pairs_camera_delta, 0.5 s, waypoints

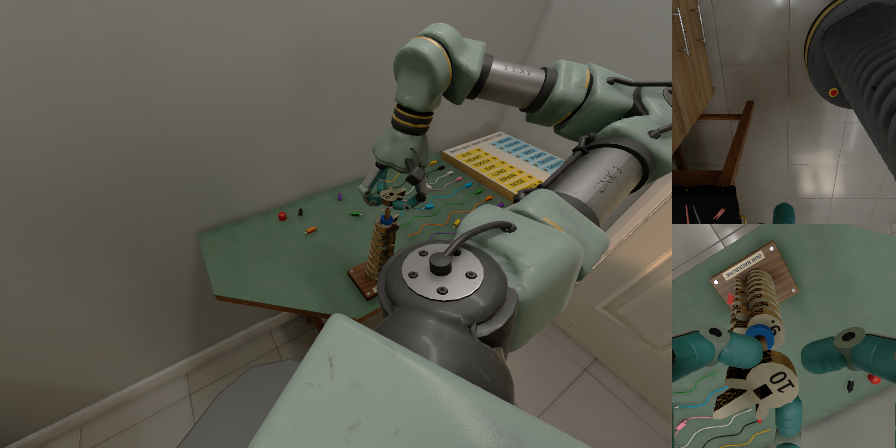R 94 -41 527, -14 74 66, -87 -40 27, 33, tips 0 -23 134, 17 10 131, -24 18 133. L -403 279 92, 0 72 69, 50 -60 62, 142, tips 0 82 147, 71 -41 147, -71 -41 147. Base. Head -60 44. Camera 605, 0 -72 -69

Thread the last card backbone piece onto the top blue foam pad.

R: position x=+0 y=+15 z=+16 rotation rx=-0.2 ry=+0.0 rz=+0.0 grip=-15 thumb thumb_x=+0 thumb_y=+7 thumb_z=-4 index index_x=+1 index_y=+0 index_z=+0 middle middle_x=+6 middle_y=-9 middle_z=-3 | L: position x=+0 y=+0 z=+1 rotation rx=+0.0 ry=+0.0 rz=-0.1 | base forward=+0 left=+0 turn_left=+0.0
